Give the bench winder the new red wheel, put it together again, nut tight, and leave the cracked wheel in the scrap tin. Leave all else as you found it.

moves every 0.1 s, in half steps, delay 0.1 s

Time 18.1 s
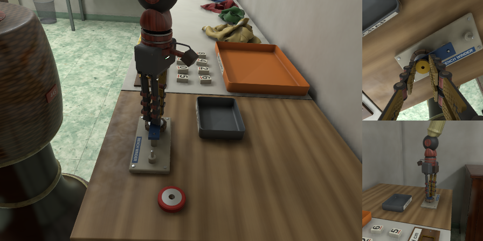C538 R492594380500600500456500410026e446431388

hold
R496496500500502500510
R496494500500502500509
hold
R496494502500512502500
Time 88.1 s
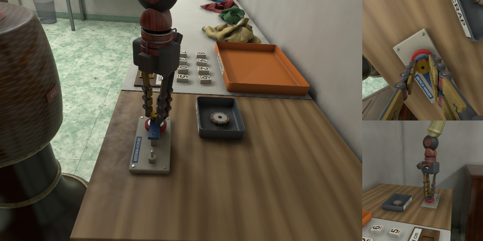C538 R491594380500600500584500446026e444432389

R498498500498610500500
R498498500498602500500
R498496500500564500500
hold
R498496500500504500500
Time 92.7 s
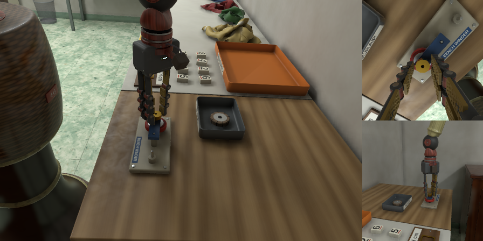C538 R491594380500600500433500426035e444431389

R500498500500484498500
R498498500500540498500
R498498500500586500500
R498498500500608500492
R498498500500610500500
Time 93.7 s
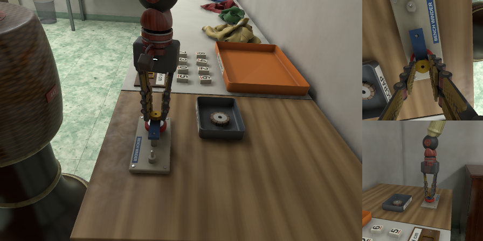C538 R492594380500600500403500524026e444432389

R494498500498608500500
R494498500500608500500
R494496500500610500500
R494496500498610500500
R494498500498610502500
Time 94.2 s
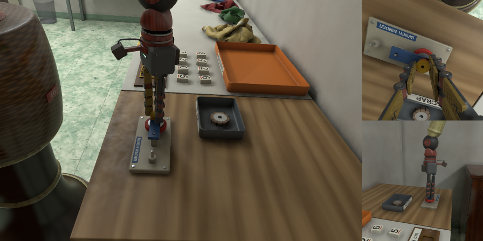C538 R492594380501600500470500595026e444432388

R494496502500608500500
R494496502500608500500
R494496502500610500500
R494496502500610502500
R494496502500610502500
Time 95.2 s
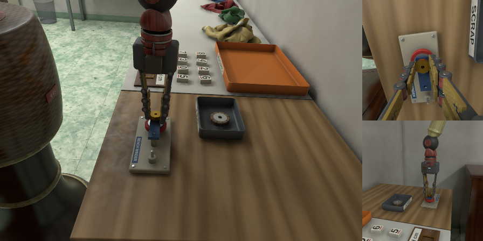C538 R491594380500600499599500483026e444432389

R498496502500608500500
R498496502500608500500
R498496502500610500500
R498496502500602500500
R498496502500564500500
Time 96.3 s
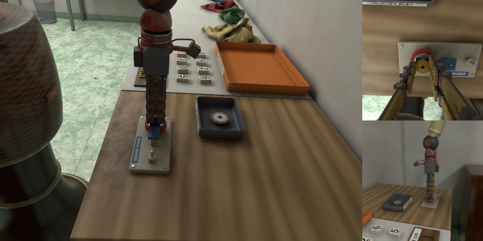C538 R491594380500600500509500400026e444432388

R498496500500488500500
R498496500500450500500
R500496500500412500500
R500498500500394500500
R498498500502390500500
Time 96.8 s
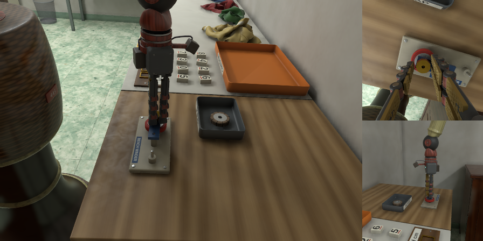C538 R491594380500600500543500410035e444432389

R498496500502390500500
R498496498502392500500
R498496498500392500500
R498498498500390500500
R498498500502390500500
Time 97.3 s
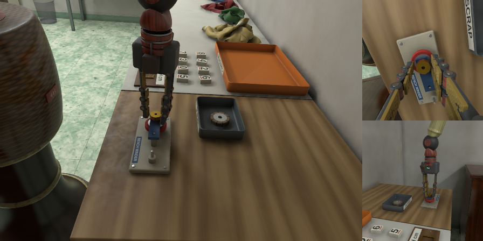C538 R491594380500600500599500489035e444432389

R498498500502390500500
R498496500502390500500
R498496500500392500500
R498496498500392500500
R498498498502390500500
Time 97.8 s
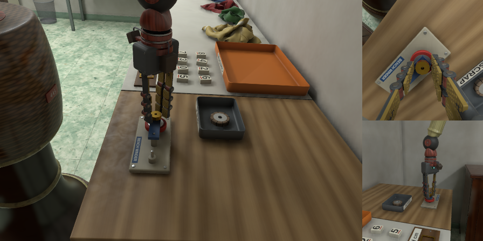C538 R491594380500600500568500573035e444432389

R498498498502390500500
R498498500500390500500
R498496500500390500500
R498496500502392500500
R498498500502392500500
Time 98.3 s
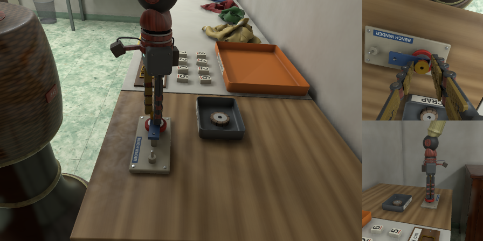C538 R491594380500600500463500593035e444432389

R498498500500390500500
R500498498500390500500
R500496498502390500500
R498496500502392500500
R498496500502392500500
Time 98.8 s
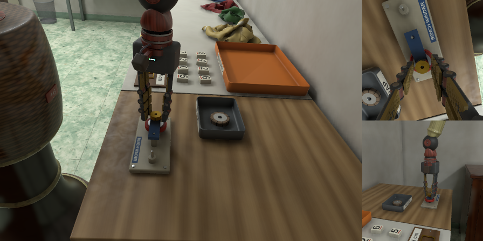C538 R492594380500600500401500517035e445432388

R498498500500390500500
R498498500500390498486
R498498500502396500500
R498496498502406500500
R498496498500440500500
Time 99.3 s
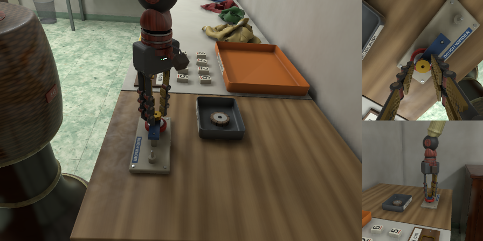C538 R491594380500600500433500426035e445432389

R498496500500484500500
R498498500500542500500
R498498500500586500500
R498498500500606498492
R498498500498610500500
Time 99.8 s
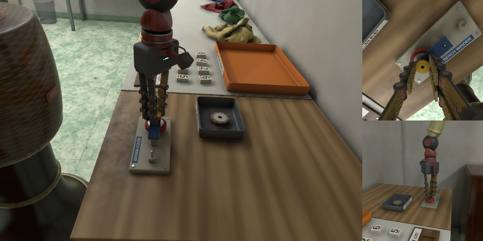C538 R491594380500600500429500429026e445432389

R498498500498610500504
R496498500500610500500
R496498500500608500500
R496498500500608500500
R496498500498610500500
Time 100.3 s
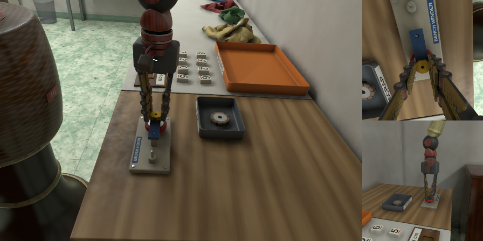C538 R492594380500600500403500524026e445432389

R496498500498610500500
R496498500500610500500
R496498500500610500500
R496498500498610500500
R496498500498608500500
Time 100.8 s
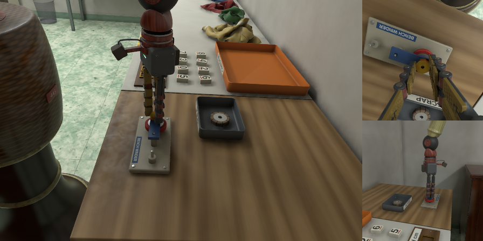C538 R492594380500600500470500595026e445432388

R496498502498608500500
R496498502500610500500
R496498502500610500500
R496498502500610500500
R496498502500610500500
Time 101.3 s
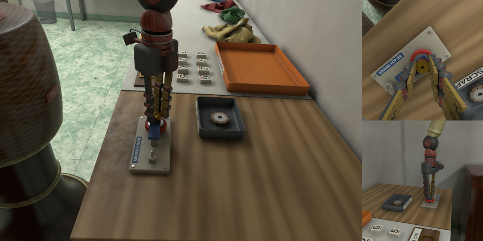C538 R492595380500600500566500575026e444432389

R496498502500608500500
R496498502498608500500
R496498502498610500500
R496498502500610500500
R496498502500610500500
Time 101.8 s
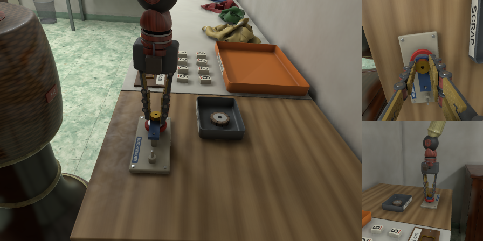C538 R492595380500600499600500494026e444432389

R498498502500608500500
R498498502500608500500
R498498502500610500500
R498498502500602500500
R498498502500564500500
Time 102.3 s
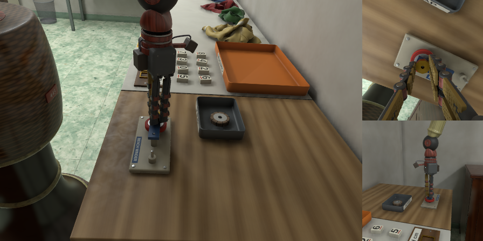C538 R491595380500600500537500407026e444432388

hold
R498498502500504500500
hold
hold
R498496500500500500500
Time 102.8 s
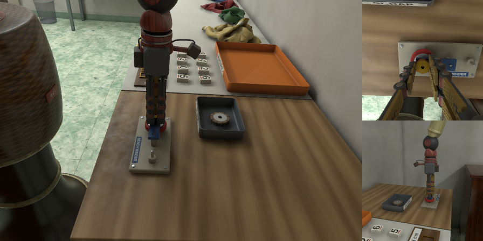C538 R491595380500600500509500400026e444432388

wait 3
R498498500500498500510
R498498502500496500509
R498498502500496500500
R498498502500488500500
R498498502500452500500
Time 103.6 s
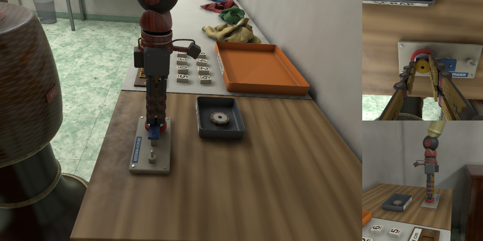C538 R491595380500600500511500401026e444432388

R498496500500414500500
R498496498500396500500
R498496498502392500500
R498496500502392500500
R498496500502392500500
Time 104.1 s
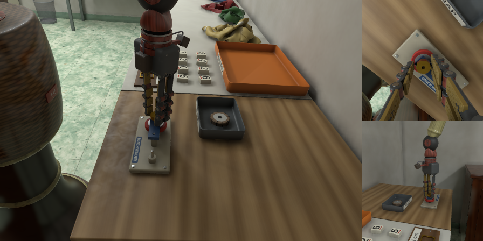C538 R491595380500600500581500442035e445432389

R498498500502392500500
R498498498500392500500
R498498498500392500500
R498496500502392500500
R500496500502394500500
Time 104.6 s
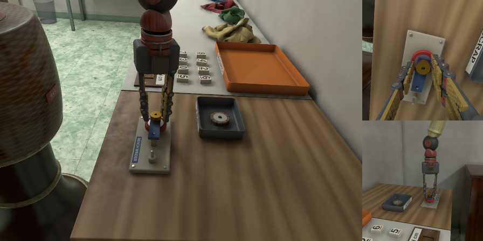C538 R491595380500600500593500538035e445432389

R500498498502394500500
R498498498502392500500
R498498500500392500500
R498496500500392500500
R498496500502392500500
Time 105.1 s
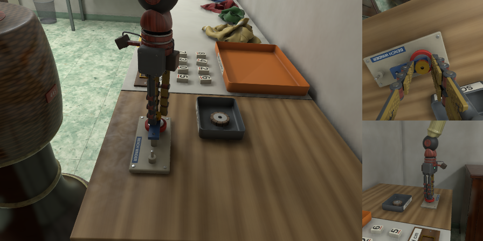C538 R492595380500600500528500596035e445432389

R498498498502392500500
R498498498500392500500
R498498500500392500500
R498496500502394500478
R498496500502396500500
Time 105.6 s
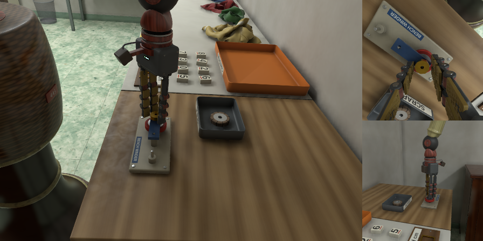C538 R491595380500600500426500567035e445432389

R498496500502406500500
R498498500500440500500
R498498498500484498500
R496498500500542500500
R496498500500586500500
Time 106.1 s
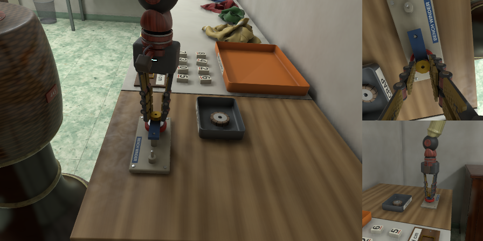C538 R492595380500600500403500523026e445432389

R496498500500606500500
R496498500498612500500
R494498500498612500500
R494498500500612500500
R494498500500612500500
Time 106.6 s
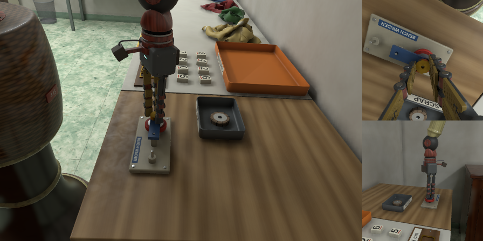C538 R492595380500600500464500593026e445432389

R494498502500612500500
R494498502500610500500
R494498502500606500500
R496498502500586502500
R496498502500564502500
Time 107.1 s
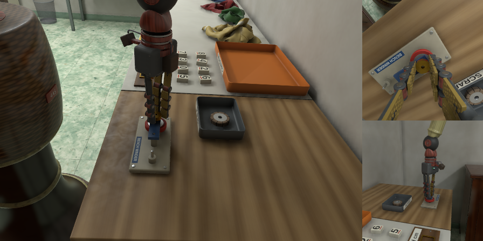C538 R492595380501600500558500581026e444432388

R496498502500554500500
R496498502498550500500
R496498504498550500500
R496498502500550502500
R498498502500552502500
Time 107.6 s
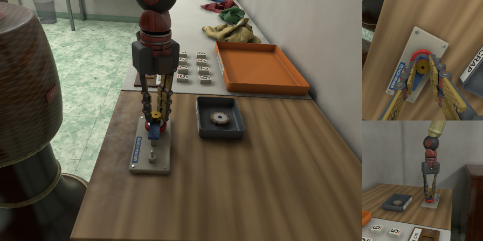C538 R491595380501600500589499546026e444432389

R498496502500552502500
R498496500500550500500
R498496498500548500500
R498496498500532500500
hold
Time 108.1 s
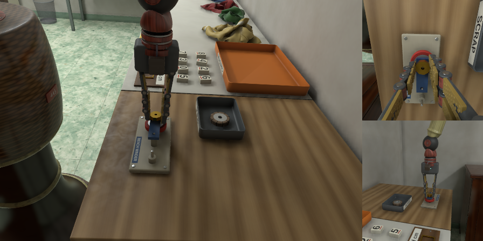C538 R492595380500600500600500508026e445432389

hold
R498496500500518500500
R498496500498534500500
R498496500498540500500
R498496500500542500500
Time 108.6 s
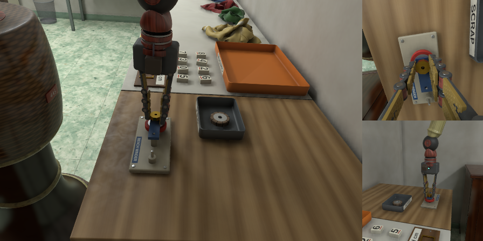C538 R491595380500600500599500487026e445432389

R498496500500542500500
R496496498500540500500
R496496500500526500500
hold
hold
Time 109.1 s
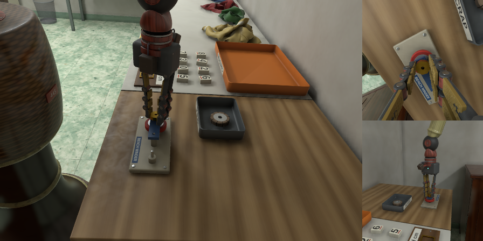C538 R492595380500600500592500460026e445432389

R496496500500502500516
hold
hold
hold
hold
hold
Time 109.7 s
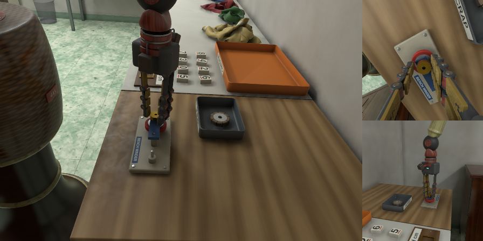C538 R491595380500600500591500459034e444432389

R500496498
R500484498
R500468500
R498448500
R496436500500500500518
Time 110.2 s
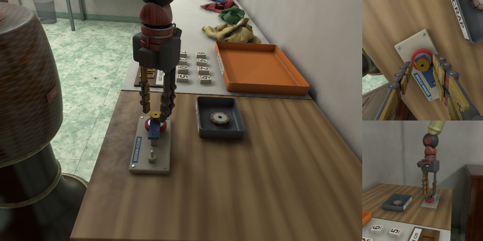C538 R492592380500600500591500458042e443430389

R498430498
R500434498
R498450500
R500466500
R500482500
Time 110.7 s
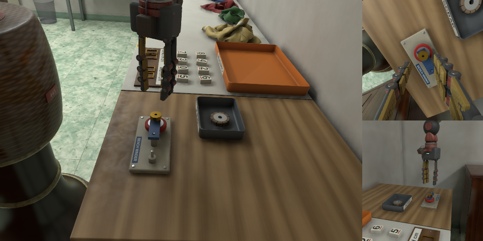C538 R491576380501600500591499458046e433420391

R498492498
hold
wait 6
R500498498
hold
hold
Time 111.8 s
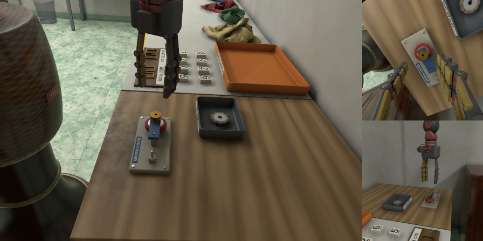C538 R492574380500600500591500458060e432419391

hold
hold
hold
hold
hold
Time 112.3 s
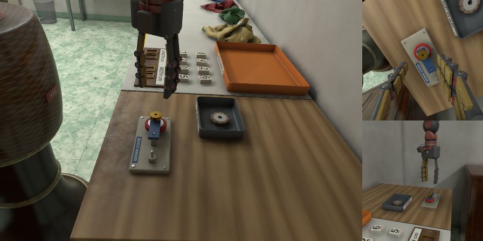C538 R492574380500600500591500458060e432419391

hold
hold
hold
hold
hold
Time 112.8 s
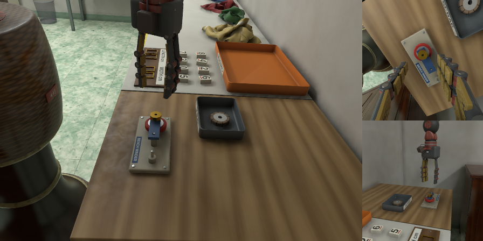C538 R492574380500600500591500458060e432419391

done
